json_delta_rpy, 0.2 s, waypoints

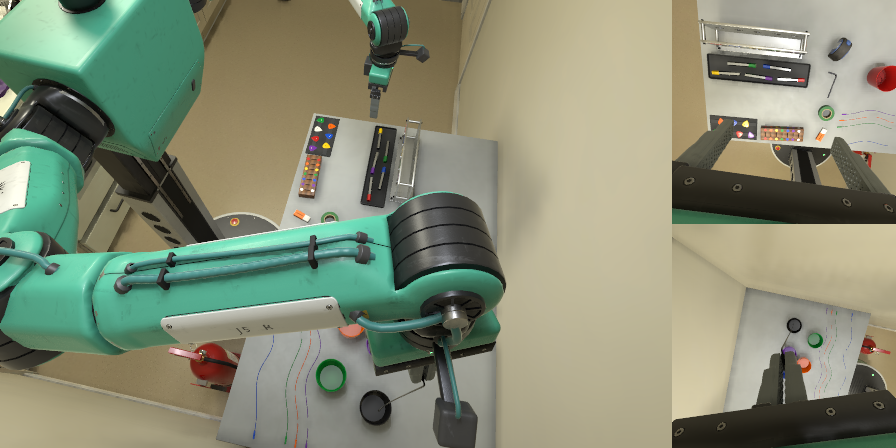R 733 -428 736, 17 -21 -96, -89 -46 -5, 4. L 556 272 428, 0 0 -100, 0 -100 0, 110. Camera 656 -499 1182, -13 44 -89, 96 28 0

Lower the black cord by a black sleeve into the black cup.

{"right": {"position": {"x": 7.1, "y": -6.1, "z": -88.8}, "grip": 0.00}, "left": {"position": {"x": 0.2, "y": 0.0, "z": -0.1}, "rotation": {"roll": 0.2, "pitch": 0.4, "yaw": 0.1}}}
